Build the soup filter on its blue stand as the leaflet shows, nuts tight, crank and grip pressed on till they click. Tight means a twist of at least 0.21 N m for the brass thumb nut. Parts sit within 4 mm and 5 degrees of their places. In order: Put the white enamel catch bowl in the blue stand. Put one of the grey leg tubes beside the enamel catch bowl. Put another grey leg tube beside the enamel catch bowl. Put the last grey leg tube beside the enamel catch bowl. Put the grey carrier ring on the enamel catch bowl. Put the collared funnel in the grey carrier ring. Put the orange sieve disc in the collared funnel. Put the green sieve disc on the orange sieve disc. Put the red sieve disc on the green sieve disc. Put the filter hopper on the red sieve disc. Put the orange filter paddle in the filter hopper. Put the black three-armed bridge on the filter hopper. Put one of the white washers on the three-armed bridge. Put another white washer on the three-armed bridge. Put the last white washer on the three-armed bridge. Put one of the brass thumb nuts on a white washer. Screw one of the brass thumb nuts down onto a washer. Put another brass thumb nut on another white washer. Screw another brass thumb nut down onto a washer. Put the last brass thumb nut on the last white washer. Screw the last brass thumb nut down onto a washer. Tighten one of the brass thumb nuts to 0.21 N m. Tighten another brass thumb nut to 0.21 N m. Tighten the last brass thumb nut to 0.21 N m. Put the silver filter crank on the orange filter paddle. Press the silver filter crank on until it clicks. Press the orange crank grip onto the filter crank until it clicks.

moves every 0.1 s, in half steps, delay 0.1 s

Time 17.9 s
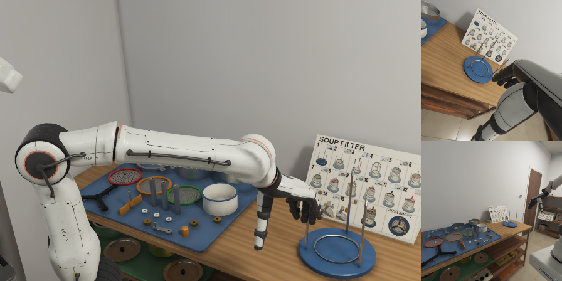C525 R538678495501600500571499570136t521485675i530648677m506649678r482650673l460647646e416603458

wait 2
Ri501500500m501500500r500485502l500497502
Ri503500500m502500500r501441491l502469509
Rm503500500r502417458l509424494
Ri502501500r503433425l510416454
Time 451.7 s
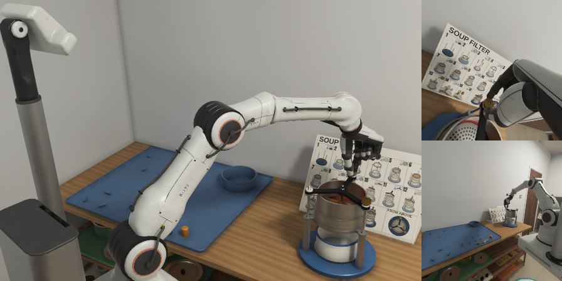C525 R610690589501600501570499571010t519544677i523586678m510564599r486559588l469558579e501613509

Rt502496500i500505500
Rt500496499
Rt494498499i506502499
Rt487503500i513497500
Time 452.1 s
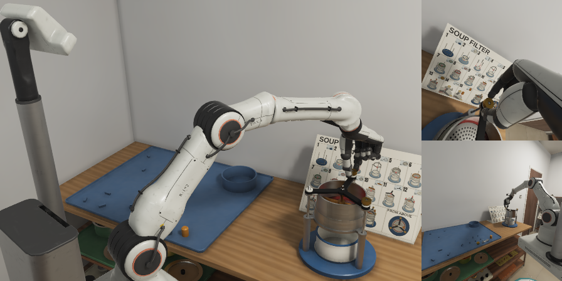C525 R610690589501600501570499571016t520540676i523591678m510564599r486559588l469558579e501613509

Rt483508500i516493500
Rt488510500i512491500
Rt496510500i503491499
Rt506511499i496489497
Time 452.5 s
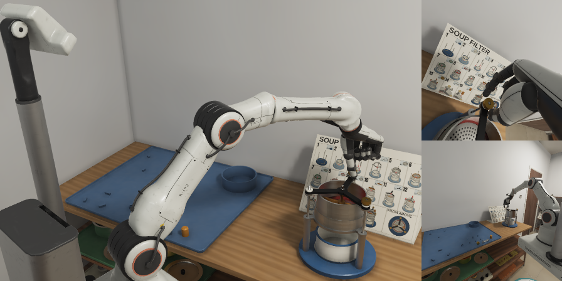C525 R610690589501600500570499571004t502548677i541583678m510564599r486559588l469558579e501613509

Rt510512498i493487496
Rt512508499i495491497
R498498499i495492498
Rt513507499i495492497
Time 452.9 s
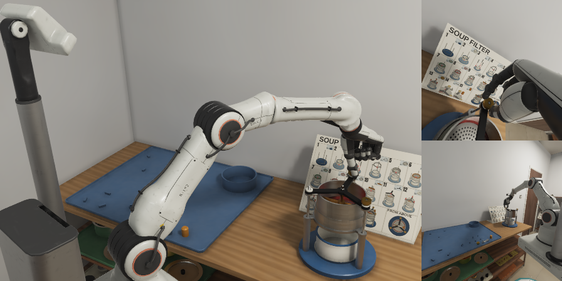C525 R610690589501600501570499571000t505551676i537579677m510564599r486559588l469558579e501613509

Rt513508498i493492496
Rt514508498i493492496
Rt515510497i493491496
Rt515511497i494490496
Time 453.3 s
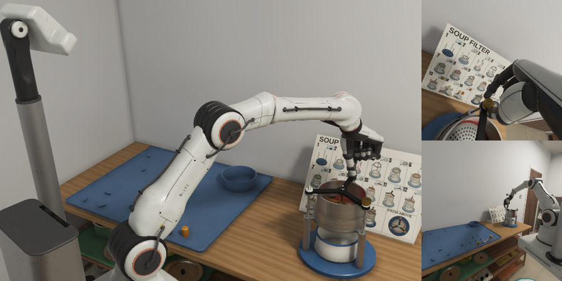C525 R610690589501600501570499571006t510547677i531583678m510564599r486559588l469558579e501613509

Rt513513496i494489496
Rt512514496
Rt506499500i497501500
Rt504497500i499504500
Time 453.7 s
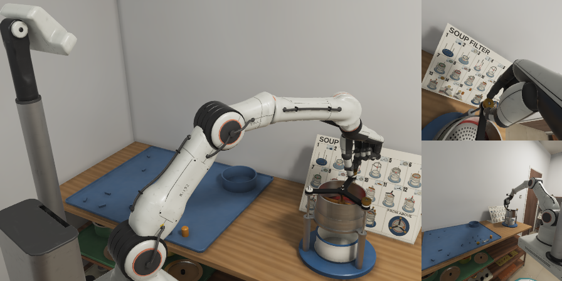C525 R610690589501600501570499571010t518544677i523586678m510564599r486559588l469558579e501613509

Rt502496499i499505499
Rt497497499i504503499
Rt489501500i510500500
Rt484506500i515494500
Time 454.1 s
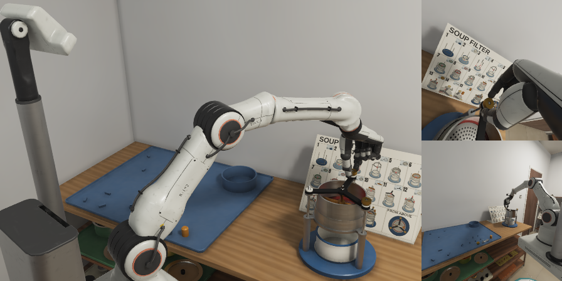C525 R610690589501600501570499571017t518540676i525591677m510564599r486559588l469558579e501613509

Rt485509500i514491500
Rt493509500i507491500
Rt502511500i498490499
Rt509513499i493488497
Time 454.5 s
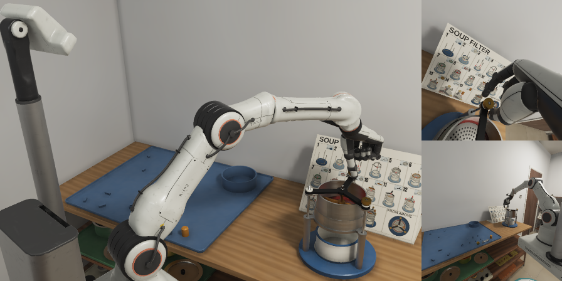C525 R610690589501600500570499571002t502549677i541581678m510564599r486559588l469558579e501613509

Rt510512498i493488496
Rt512508499i495491497
Ri495492497
Rt513508498i494492496
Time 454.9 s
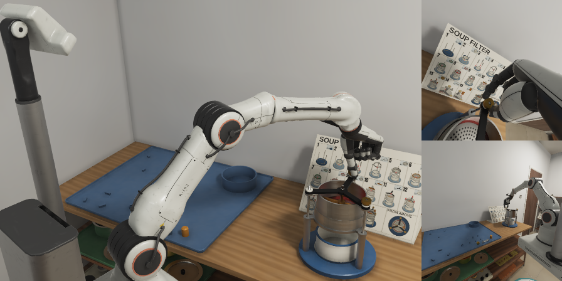C525 R610690589501600500570499571000t505550677i537580678m510564599r486559588l469558579e501613509

Rt514508498i493492496
Rt515509497i493492496
R499498497t516510497i494491496
Rt515512497i494489496
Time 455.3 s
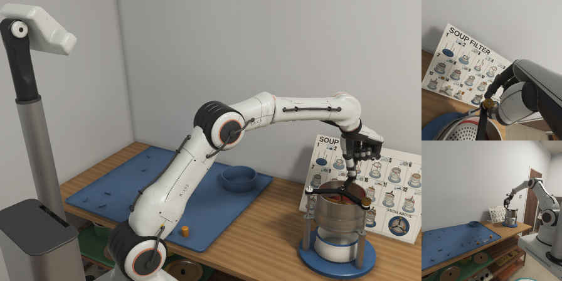C525 R610690589501600501570499571007t510546677i529584678m510564599r486559588l469558579e501613509

Rt514513496
hold
Rt505498499i498503499
Rt503495500i499505500
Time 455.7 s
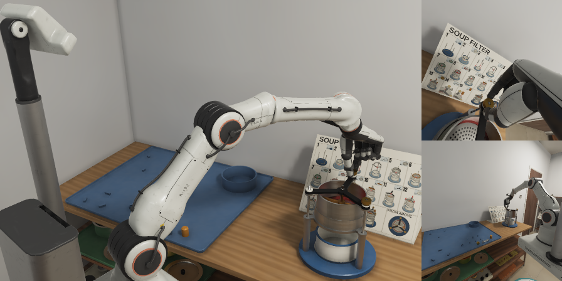C525 R610690589501600501570499571010t519544677i523586678m510564599r486559588l469558579e501613509

Rt500496500i501505500
Rt492499500i507501500
Rt486504500i514496500
Rt484508500i516492500
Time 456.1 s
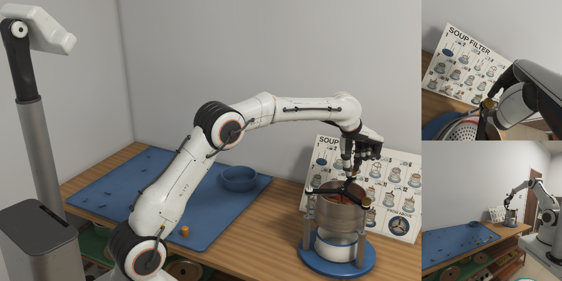C525 R610690589501600501570499571016t515540676i528591678m510564599r486559588l469558579e501613509

Rt489509500i510491500
Rt498510500i501491499
Rt507512499i495489497
Rt511513498i493487496
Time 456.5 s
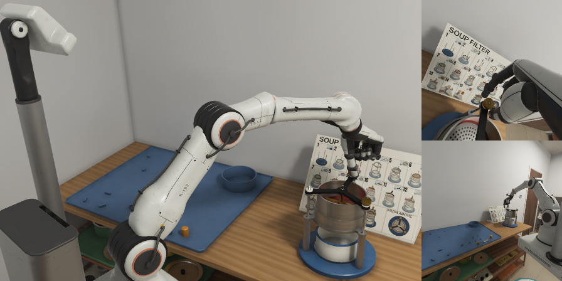C525 R610690589501600500570499571000t503551677i539580678m510564599r486559588l469558579e501613509

Rt512508499i495491497
Ri495491497
Rt512508499i494492496
Rt513508498i493492496
Rt515508497i493492495
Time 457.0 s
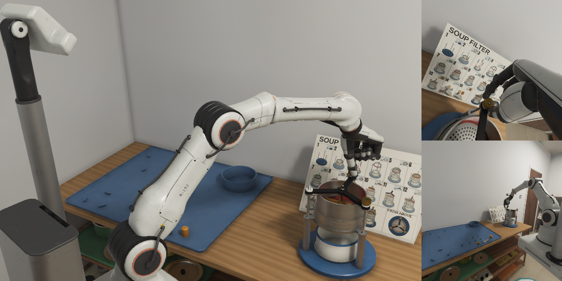C525 R610690589501600501570499571001t505550677i536581678m510564599r486559588l469558579e501613509

Rt516509497i493491496
Rt516510497i494490496
Rt515512497i495489496
Ri497488496
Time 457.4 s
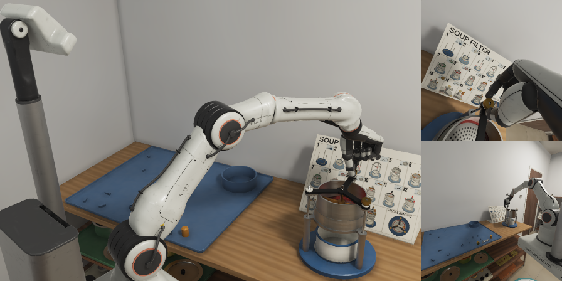C525 R610690589501600501570499571009t513545676i526585678m510564599r486559588l469558579e501613509

Rt508512497i499489497
Rt506504498i499497498
Rt505496500i499504500
Rt505495500i499505500
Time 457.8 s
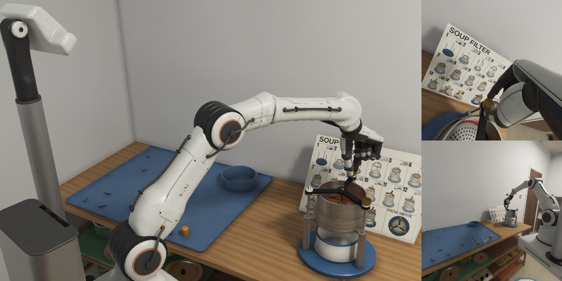C525 R610690589501600501570499571011t517543676i523587678m510564599r486559588l469558579e501613509

hold
hold
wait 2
Rm500499502r500500501
Rt500501500i499501500m499498506r500498505l501498504
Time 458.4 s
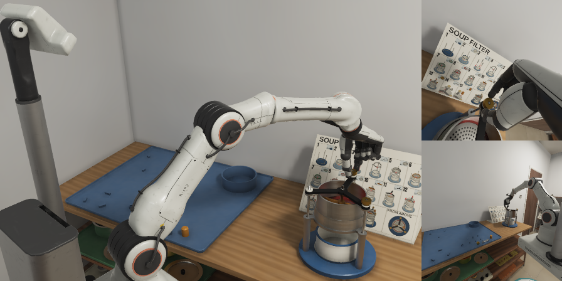C525 R610690589501600500570499571017t521539676i522592678m510564599r486559588l469558579e501613509

hold
Rt500497500i499505500m499499504r500499504l500498504
Rt500495500i499505500
Ri500504500
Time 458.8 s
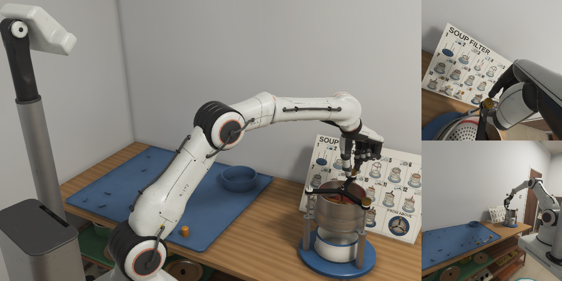C525 R610690589501600500570499571019t521538676i521595678m509562605r486557593l470556584e501613509

hold
hold
R498494499
R498490499
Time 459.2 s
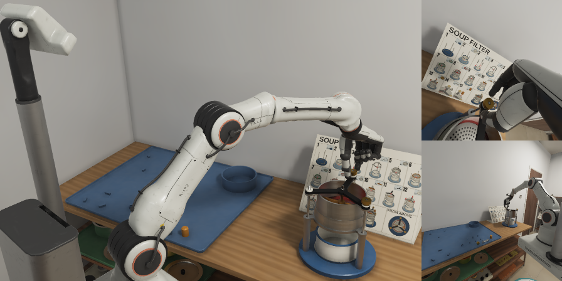C525 R610690589501600500570499571023t521535676i522597678m509562606r486557593l469556584e501613509

R499482497
R499478497
R498472499
R498474499
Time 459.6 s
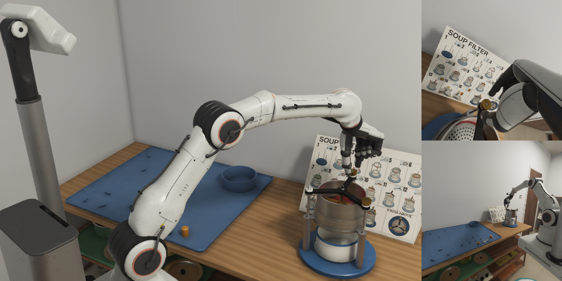C525 R610686589501600501570499571023t521535676i522597678m509562606r486557593l469556584e501613509

R498484499
hold
hold
R478498506500502500500
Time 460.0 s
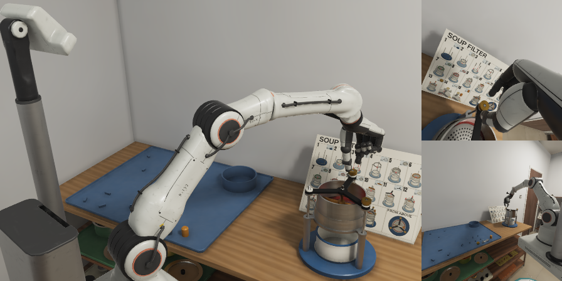C525 R610684589501600500570499571023t521535676i522597678m509562606r486557593l469556584e501612509

R454498515500506500500
R430498527498510499500
R414500535498512499500
R393500542500514500500
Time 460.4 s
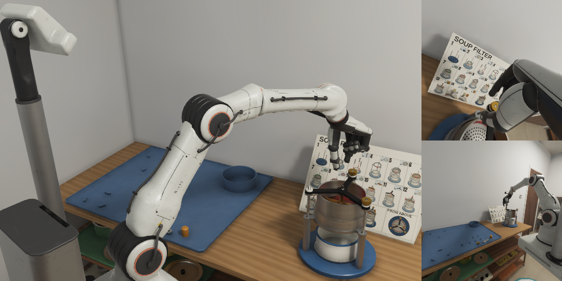C525 R597684595501600500575499566023t521535676i522597678m509562606r486557593l469556584e491606508

R380500547500516500500
R378500548498514499500
R376504547497514501500
R376508541497516501500
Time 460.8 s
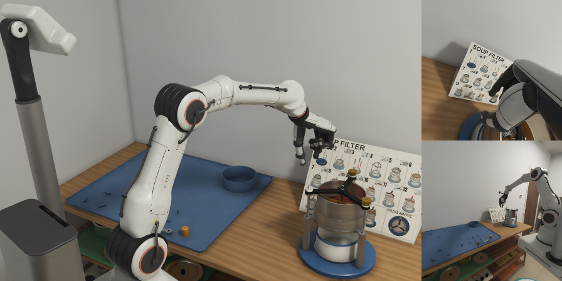C525 R571685605501600501582498557023t521535676i522597678m509562606r486557593l469556584e476599507

R373516533497516501500
R374524527499514502500
R375530519499516502500
R375538508499518502500
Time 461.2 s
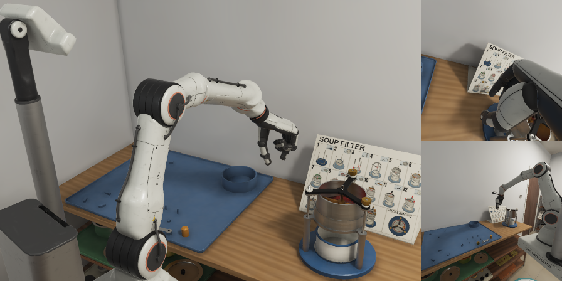C525 R546689611501600501588498548023t521535676i522597678m509562606r486557593l469556584e467596506

R376546502499518502500
R379550494497516501500
R378554490497516503500
R378554490498516504500
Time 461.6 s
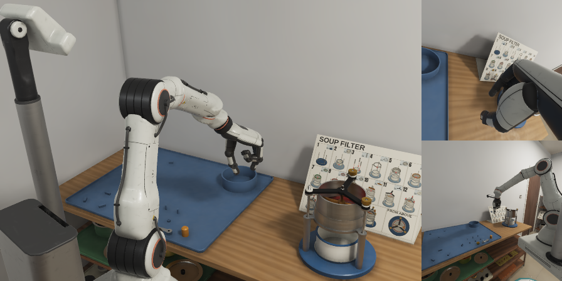C525 R516701612502600500594498534023t521535676i522597678m509562606r486557593l469556584e457594505

R382556491498514504500
R383556490498516504500
R383556490499518502500
R379556492497518501500
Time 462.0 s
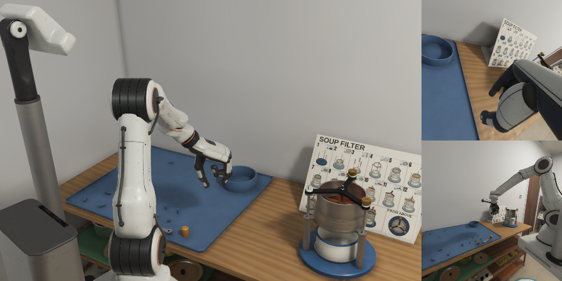C525 R490713610502600501598498522023t521535676i522597678m509562606r486557593l469556584e451595509

R380556497497516503500
R382556502498512504500
R383556505498510504500
R384554507498508504500
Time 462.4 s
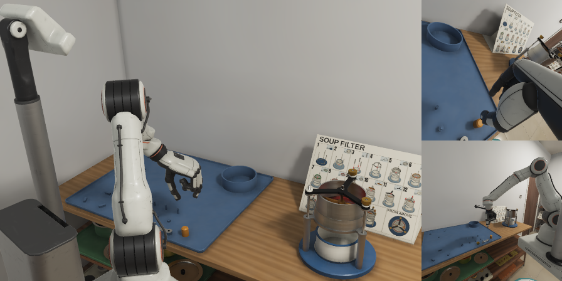C525 R464725611502600500599498511023t521535676i522597678m509562606r486557593l469556584e443600519

R391552511498506504500
R402548511498506504500
R413542511498508504500
R429534509498506504500
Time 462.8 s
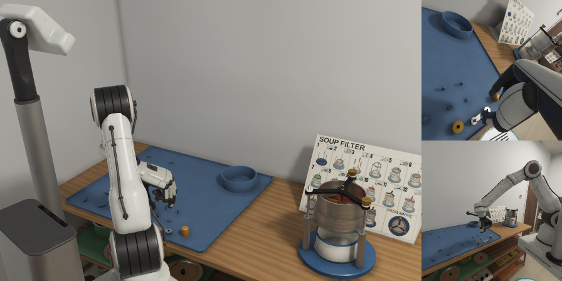C525 R444734613502600500600498507023t521535676i522597678m509562606r486557593l469556584e435605527

R442528508500504504500
R456522505500504504500
R469514502
R485506500
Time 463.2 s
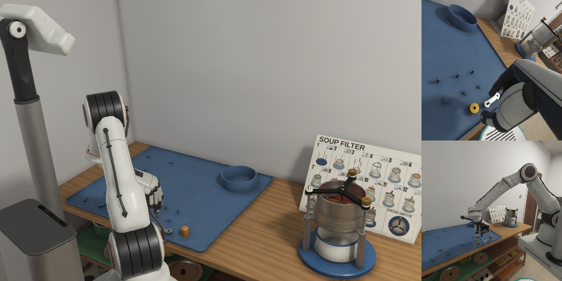C525 R432740614501600500600499503023t521535676i522597678m509562606r486557593l469556584e428611532

hold
R501500498
hold
R501500498500500500500
hold
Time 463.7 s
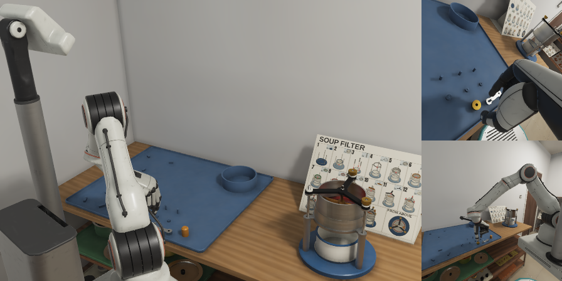C525 R431741615500600500600500503023t521535676i522597678m509562606r486557593l469556584e427612533

R501504503
R502512512
R502526516
R500536515
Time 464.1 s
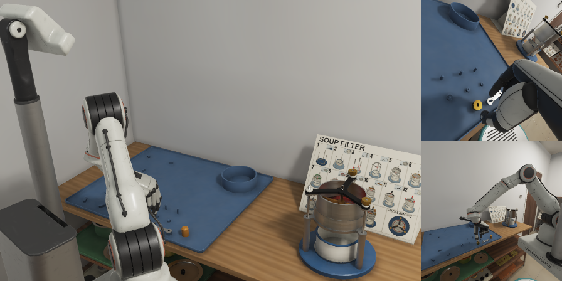C525 R431743616500600499600500503023t521535676i522597678m509562606r486557593l469556584e427614536

R501540509
R501532503
R501524498
R502518496
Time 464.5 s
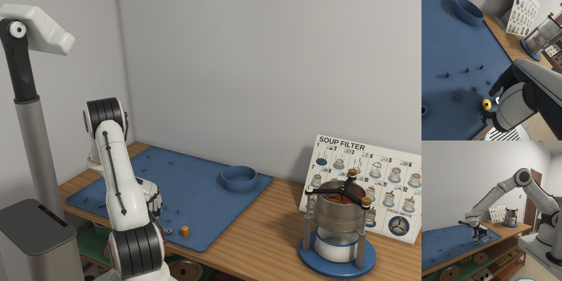C525 R431751618500600499600500503023t521535676i522597678m509562606r486557593l469556584e425619540

R501510498
hold
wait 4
R503500497
hold
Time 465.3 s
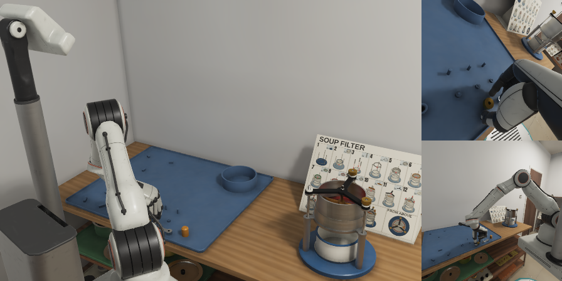C525 R431753618500600500600500503023t521535676i522597678m509562606r486557593l469556584e425619540

hold
hold
Rt500505500i499496500
hold
Rt501505500i500495500
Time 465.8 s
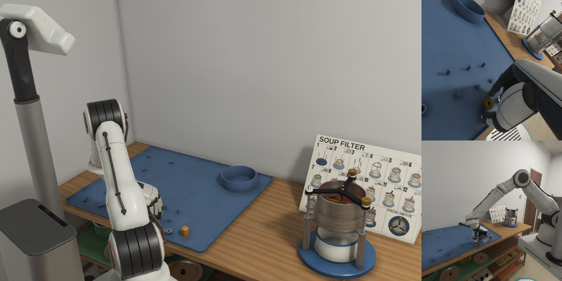C525 R431754618500600500600500503022t521536676i522597678m509562605r486557593l469556584e425619540

R501498498t500504500i500494500
Ri500494500
Rt500498500i500494500
Ri501494500
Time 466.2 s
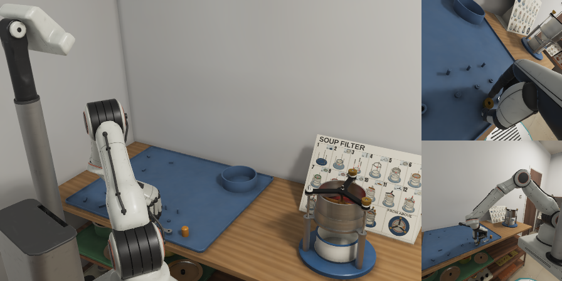C525 R431753618500600500600500503013t521541676i522590678m509561605r486557593l469556584e425619540

Rt500498500i501494500
Rt500504500i500495499
Rt501509498i501493497m500500497r500501497l501500498
Rt501514497i501489496m500499495r500500496l501501496
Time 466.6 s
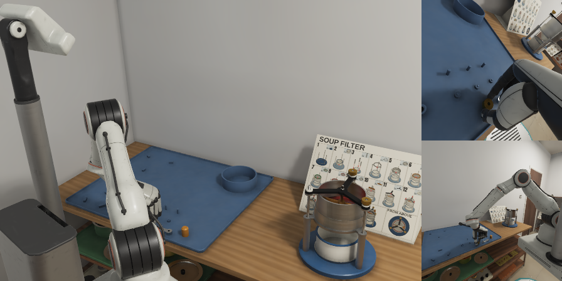C525 R431753618500600500600500503012t521540677i522586679m509562605r486557593l469556584e425619540

Ri502489496m500500495r500500496
Ri502488496m500500495r500500496l501501496
Rm500500495r500500496l501501497
Rm500500496r500501496l501501497
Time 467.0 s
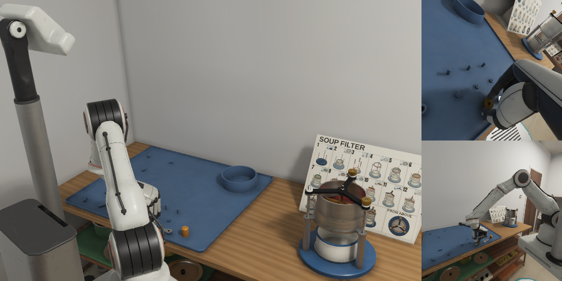C525 R431754618500600500600500503011t521541676i523585678m509562599r486557588l470557579e425619540

Rt501513497m500500496r499501496l500501497
Rm500500496r499501496l500501497
R501494498m500500496r499501496l500501497
R501488498i501489497m500500496r500501497l500501497
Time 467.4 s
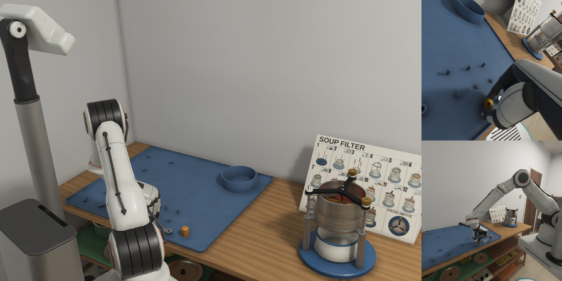C525 R431754618500600500600500503011t521541676i523585678m509562594r486558583l470558575e425619540

R501480498
R501470498m500502498r500502498
R510458496500498500500
R531444487500494500500
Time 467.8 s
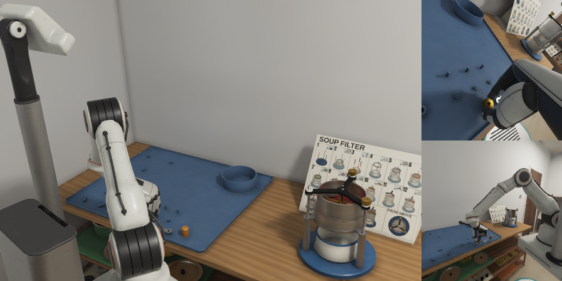C525 R431750618500600500600500503011t522542676i522585678m509563590r486559580l469559573e426617538

R559438477500490500500
R590442466500486500500
R607446458500484500500
R612446456500482500500
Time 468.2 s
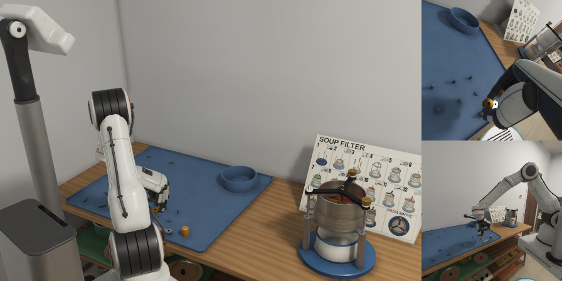C525 R447736613500600500599500512011t522542676i522585678m509564590r486560580l469559572e437603525

R611446458501482498500
R614446457499482497500
R614446457499484497500
R613446459501484498500
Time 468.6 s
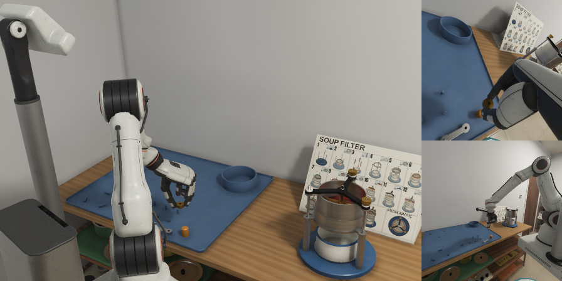C525 R471725604499600500596501526011t522542676i522585678m509564590r486560579l469559572e448594507

R613446459501482498500
R612444456499482497500
R612446456499484497500t500512497i502488496m500500499r499501500
R611446458502484496500
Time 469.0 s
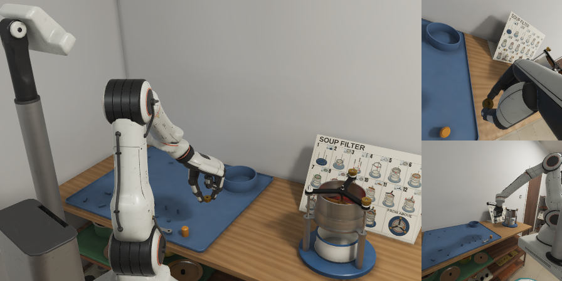C525 R496713595499600500592501539011t522542676i522585678m509564590r486560579l469559572e452590491

R610446460501482498500
R613444459501482498500
R608446461501484498500
R601448462499486497500
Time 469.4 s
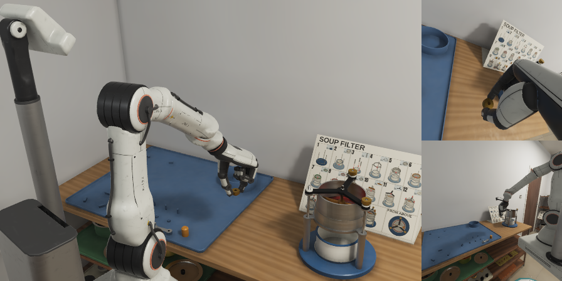C525 R520702586499600500586501552011t521542676i522585678m509564589r485561580l469559572e452590483

R600450464499486497500
R598452463501484498500
R598452463501484498500
R595454464501484498500
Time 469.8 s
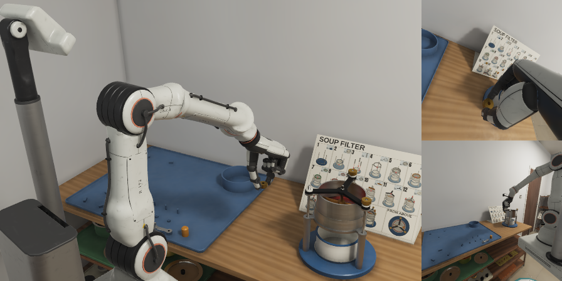C525 R542691578499600500579501562011t521542676i522585678m509564589r485561580l469559572e454590483

R594456464501484498500
R583464468499488497500
R569472475500490496500
R554490479501494498500
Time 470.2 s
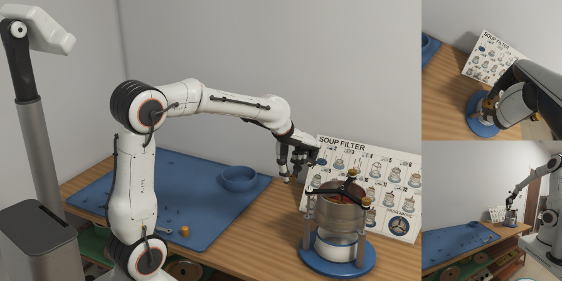C525 R562683572499600500572501570011t521542676i522585678m509564589r485561580l469559572e461591487

R545504480
R535512484
R524508490
R511504494
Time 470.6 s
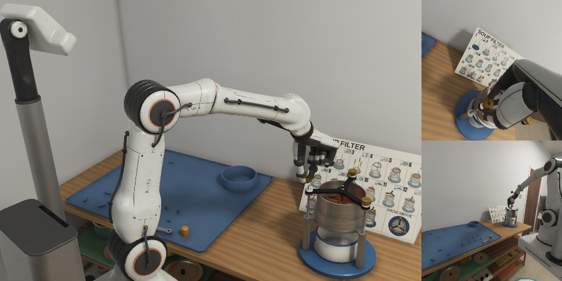C525 R571684568499600500570500571011t521542676i522585678m509564589r485561580l469559572e467592489

hold
hold
hold
hold
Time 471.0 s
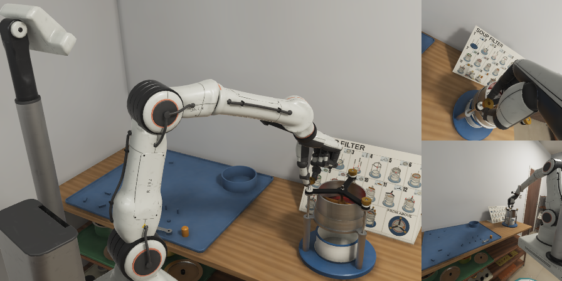C525 R572684568500600500571500571011t521542676i522585678m509564589r485561580l469559572e467592489

hold
R496498498
hold
hold
hold
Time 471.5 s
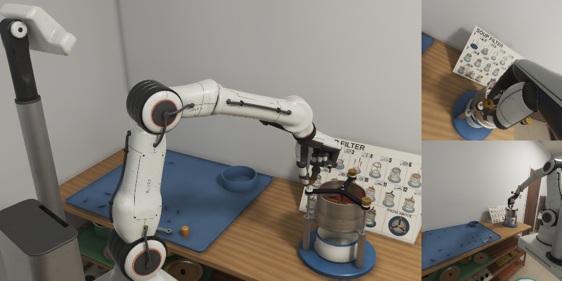C525 R572684568500600500571500571011t521542676i522585678m509564589r485561580l469559572e466592489

R498500499
R499502502
R498504504
R500502504498500499500
R499504502
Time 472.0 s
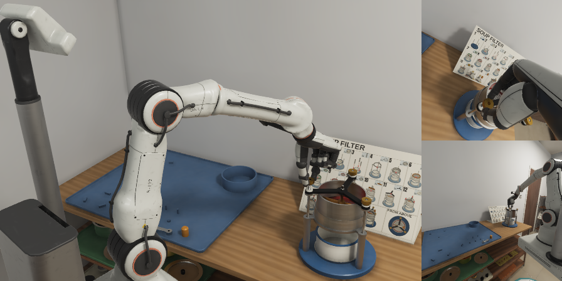C525 R572685569500600500571500571011t521542676i522585678m509564589r485561580l469559572e467592489

R500506500
R498508499
R498510499
R499510497
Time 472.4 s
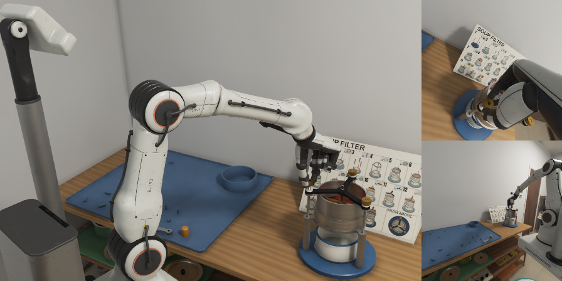C525 R572687569500600499571500571011t521542676i522585678m509564589r485561580l469559572e468592490

R499498497
Rt500513497i502490497
hold
hold
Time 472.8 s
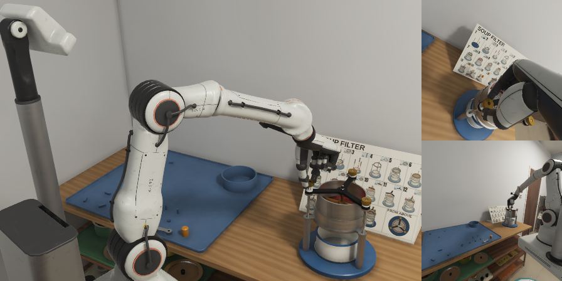C525 R572687569500600499571500571011t521542676i523585678m509564589r485561580l469559572e468592490

hold
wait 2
R498500499
R498502499
R498504499
